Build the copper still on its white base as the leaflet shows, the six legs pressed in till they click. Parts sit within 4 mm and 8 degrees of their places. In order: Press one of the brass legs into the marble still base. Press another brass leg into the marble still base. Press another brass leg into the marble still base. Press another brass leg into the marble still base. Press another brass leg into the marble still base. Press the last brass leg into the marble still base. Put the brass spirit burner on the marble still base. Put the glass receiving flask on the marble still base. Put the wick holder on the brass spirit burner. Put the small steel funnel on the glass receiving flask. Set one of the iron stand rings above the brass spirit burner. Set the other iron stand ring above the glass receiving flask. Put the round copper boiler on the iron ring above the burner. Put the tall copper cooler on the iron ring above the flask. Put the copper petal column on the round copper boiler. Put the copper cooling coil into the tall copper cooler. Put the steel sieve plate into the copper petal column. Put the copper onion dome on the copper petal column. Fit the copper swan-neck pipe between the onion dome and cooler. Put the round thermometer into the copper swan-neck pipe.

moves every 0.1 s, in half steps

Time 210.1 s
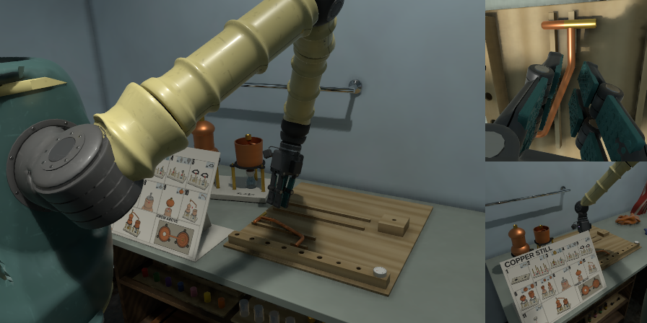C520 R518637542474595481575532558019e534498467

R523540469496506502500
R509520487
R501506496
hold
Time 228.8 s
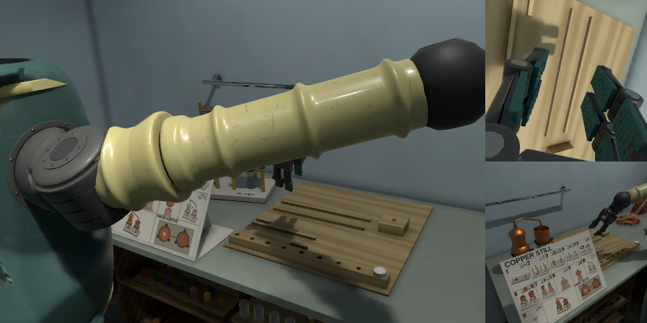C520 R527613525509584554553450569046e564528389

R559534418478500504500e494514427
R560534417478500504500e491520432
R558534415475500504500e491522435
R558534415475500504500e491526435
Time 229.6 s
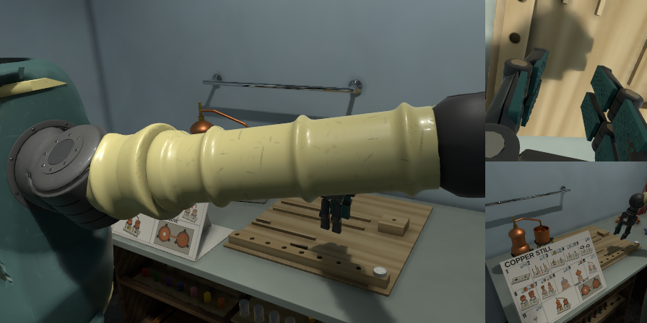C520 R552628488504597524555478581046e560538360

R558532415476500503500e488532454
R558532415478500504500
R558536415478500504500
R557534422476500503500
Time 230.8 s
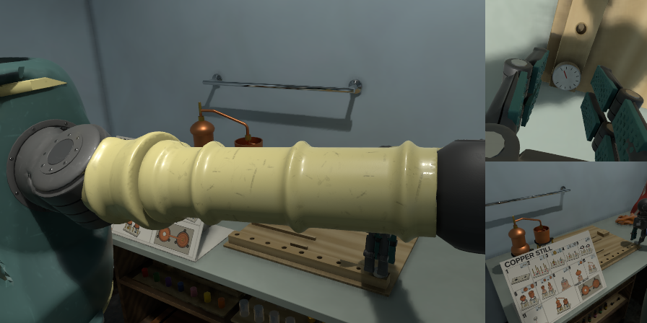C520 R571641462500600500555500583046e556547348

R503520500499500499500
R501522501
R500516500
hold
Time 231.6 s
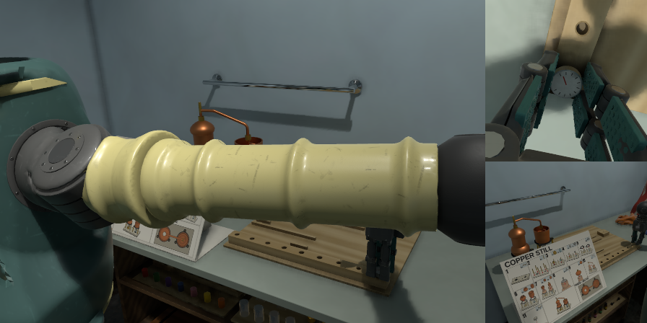C520 R571645462500600500555500583027e557547350

hold
hold
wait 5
R499498501
R499496501
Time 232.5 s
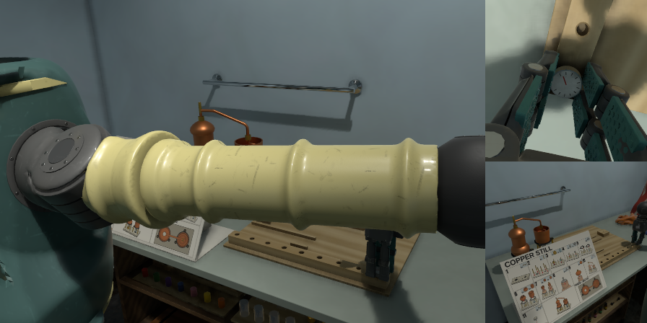C520 R571645462501600500555500583027e557547350

hold
hold
hold
R497478500
R497456503
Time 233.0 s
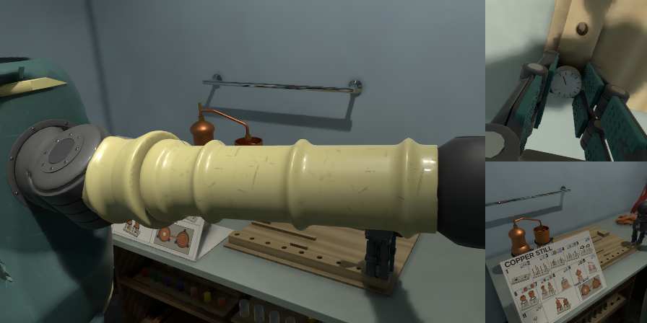C520 R571643462501600500555500583027e557547349

R488440516499498501500
R475436534e507480520
R460444556500498500500
R447454570500496500500
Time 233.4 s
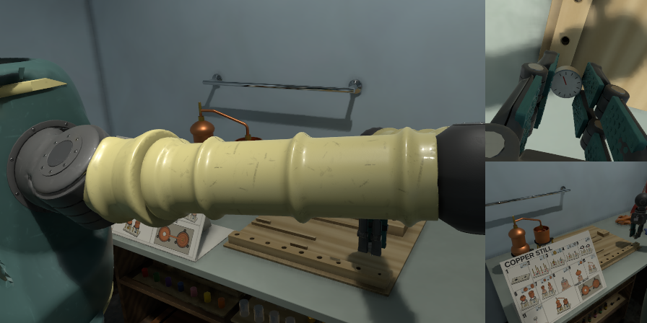C520 R566631469500600500554500584027e558542353

R443458578500496500500
R440460581500496500500
R440462581500496500500e514448589
R441462582500496500500e511454589
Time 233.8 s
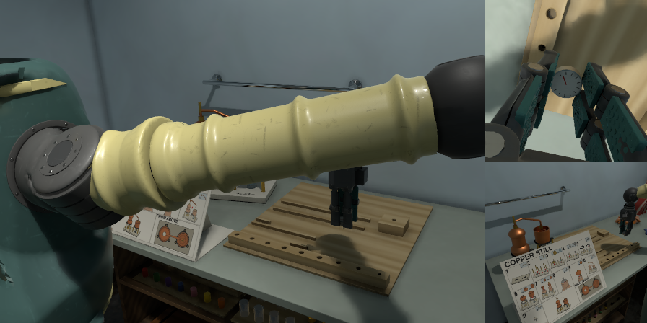C520 R553622486501600499551500586027e562529372

R443462580501496501500e505456586
R443460580501496501500e501454588
R441460579501496501500e498458588
R441460579501496501500e494460587
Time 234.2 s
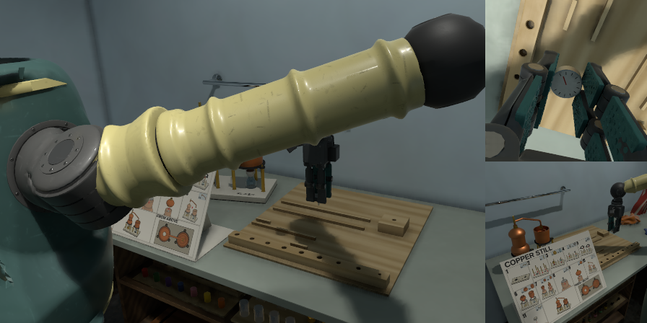C520 R540614504501600499549500587027e562519392

R443462580501496501500e490462588
R444462579500496500500e487464588
R441460579500496500500e483466590
R441462579500496500500e480468587
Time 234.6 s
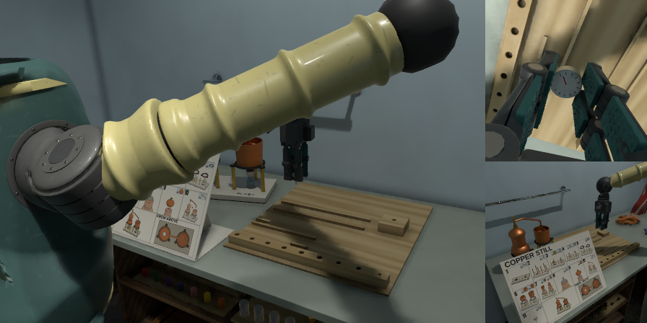C520 R528605522500600499546501589027e559511412

R441462579501496501500e477470585
R443460580503496500500e474472582
R443460580501496499500e471474582
R441462579500496500500e468476582
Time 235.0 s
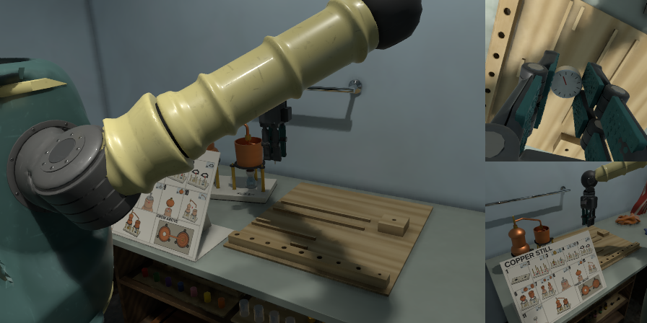C520 R515597539501600499543500590027e553504431

R441462579501496501500e465478579
R443462580501496501500e463480580
R443462580500496500500e461484578
R443462580501496499500e457486577
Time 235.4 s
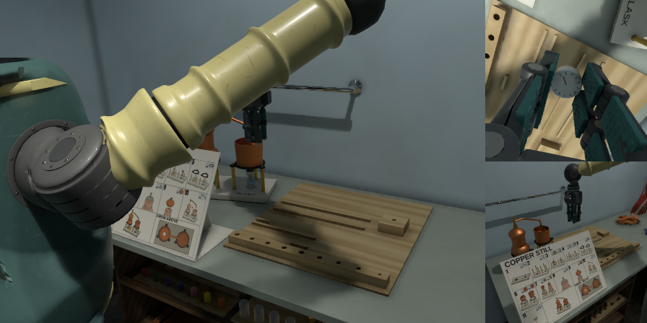C520 R504589555500600499541501591027e545500449

R443462580503496500500e454486574
R441460579501496501500e452488573
R441460579500496500500e450490573
R443462580501496499500e447492573
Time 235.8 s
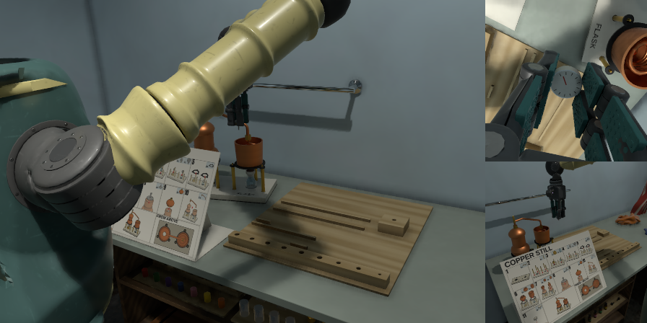C520 R489580574500600499538501593027e534497466

R441462579e444494570
R441462579503496500500e441496571
R441462579e438500571
R443462580500496500500e434502570
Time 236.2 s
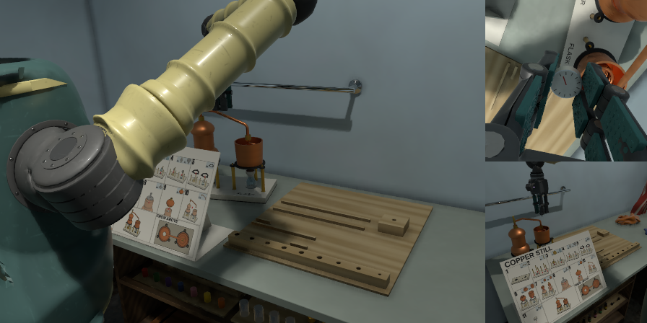C520 R476571592500600499535501594027e521497482

R441462582500496500500e429504568
R440462581501496499500e425506567
R443464578501496499500
R445468575503496500500
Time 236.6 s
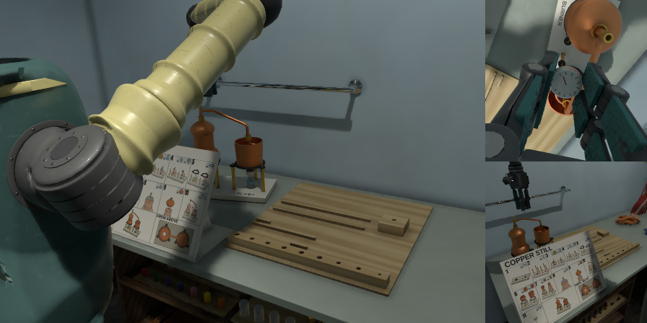C520 R465564607500600499533501595027e504498497

R456482560503496500500
R469498542
R485504522
hold
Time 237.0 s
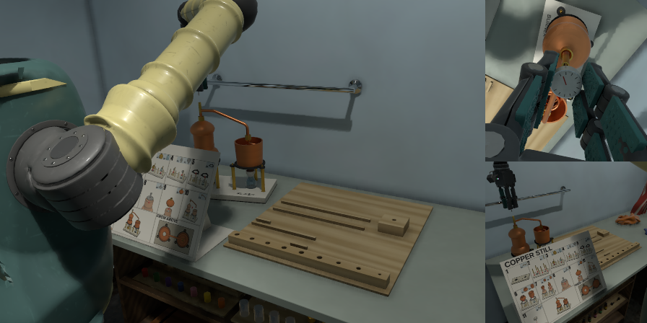C520 R456561619500600499530501595027e494501505

hold
hold
hold
R500502497
